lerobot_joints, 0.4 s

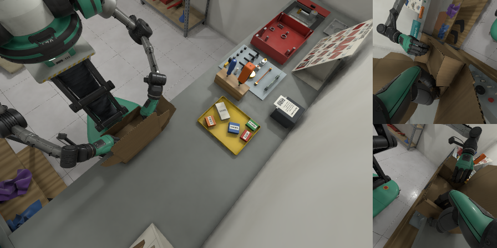R joints 28 21 -27 89 65 -87 -67, 444 -86 854, 0 1 -100, -7 100 1, 22, tips 15 30 124, 21 67 125, 4 68 125, -12 67 122, -27 64 109. L joints 16 36 -24 103 65 -61 -81, 481 145 863, 48 -2 -88, 4 100 0, 0, tips 15 -39 124, 22 -51 125, 4 -51 124, -13 -50 122, -28 -49 110. Torso joints 323. Base. Camera 813 1 1673, -24 30 -92, 68 73 6
{"right_j1.pos": 27.8, "right_j2.pos": 21.4, "right_j3.pos": -26.8, "right_j4.pos": 88.6, "right_j5.pos": 64.7, "right_j6.pos": -87.2, "right_j7.pos": -66.6, "right_grip.pos": 23, "right_thumb_x.pos": 15.2, "right_thumb_y.pos": 30.1, "right_thumb_z.pos": 123.6, "right_index_x.pos": 20.7, "right_index_y.pos": 67.0, "right_index_z.pos": 125.3, "right_middle_x.pos": 4.1, "right_middle_y.pos": 67.7, "right_middle_z.pos": 125.0, "right_ring_x.pos": -12.5, "right_ring_y.pos": 66.6, "right_ring_z.pos": 121.5, "right_little_x.pos": -27.3, "right_little_y.pos": 64.1, "right_little_z.pos": 109.2, "left_j1.pos": 15.8, "left_j2.pos": 36.2, "left_j3.pos": -23.5, "left_j4.pos": 102.8, "left_j5.pos": 65.2, "left_j6.pos": -60.8, "left_j7.pos": -80.5, "left_grip.pos": 0, "left_thumb_x.pos": 14.7, "left_thumb_y.pos": -39.0, "left_thumb_z.pos": 123.7, "left_index_x.pos": 22.5, "left_index_y.pos": -51.1, "left_index_z.pos": 125.3, "left_middle_x.pos": 4.3, "left_middle_y.pos": -51.5, "left_middle_z.pos": 124.3, "left_ring_x.pos": -13.2, "left_ring_y.pos": -50.0, "left_ring_z.pos": 121.5, "left_little_x.pos": -28.4, "left_little_y.pos": -49.2, "left_little_z.pos": 109.8, "t1.pos": 323.1, "forward.pos": 0.0, "left.pos": 0.0, "turn_left.pos": 0.0}

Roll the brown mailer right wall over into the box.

{"right_j1.pos": 29.1, "right_j2.pos": 20.8, "right_j3.pos": -27.1, "right_j4.pos": 86.4, "right_j5.pos": 64.5, "right_j6.pos": -87.2, "right_j7.pos": -67.3, "right_grip.pos": 32, "right_thumb_x.pos": 15.3, "right_thumb_y.pos": 24.4, "right_thumb_z.pos": 124.2, "right_index_x.pos": 20.7, "right_index_y.pos": 70.0, "right_index_z.pos": 125.0, "right_middle_x.pos": 4.1, "right_middle_y.pos": 69.6, "right_middle_z.pos": 125.0, "right_ring_x.pos": -12.5, "right_ring_y.pos": 70.4, "right_ring_z.pos": 121.5, "right_little_x.pos": -27.6, "right_little_y.pos": 72.2, "right_little_z.pos": 109.2, "left_j1.pos": 17.2, "left_j2.pos": 35.4, "left_j3.pos": -23.9, "left_j4.pos": 100.2, "left_j5.pos": 65.8, "left_j6.pos": -61.3, "left_j7.pos": -81.2, "left_grip.pos": 0, "left_thumb_x.pos": 19.5, "left_thumb_y.pos": -65.4, "left_thumb_z.pos": 111.5, "left_index_x.pos": 19.8, "left_index_y.pos": -38.3, "left_index_z.pos": 119.4, "left_middle_x.pos": 4.2, "left_middle_y.pos": -47.6, "left_middle_z.pos": 123.3, "left_ring_x.pos": -11.8, "left_ring_y.pos": -44.9, "left_ring_z.pos": 119.8, "left_little_x.pos": -29.5, "left_little_y.pos": -48.2, "left_little_z.pos": 108.7, "t1.pos": 322.8, "forward.pos": 0.0, "left.pos": -0.1, "turn_left.pos": 0.0}
